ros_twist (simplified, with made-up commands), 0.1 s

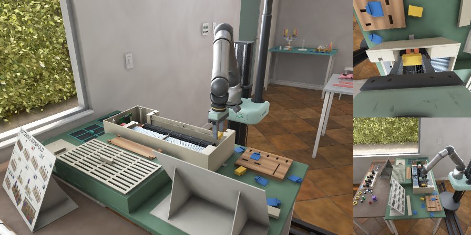R 567 182 148, 0 1 -100, 100 0 0, 48. Base. Camera 1524 642 688, -74 -54 -40, -58 82 -2

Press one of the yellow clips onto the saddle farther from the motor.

twist: {linear: {x: -0.001, y: -0.001, z: -0.132}, angular: {x: 0.08, y: -0.01, z: 0.08}}
gripper: {position: 0.038}
cmd_vel: {linear: {x: 0.000, y: 0.000}, angular: {z: 0.00}}
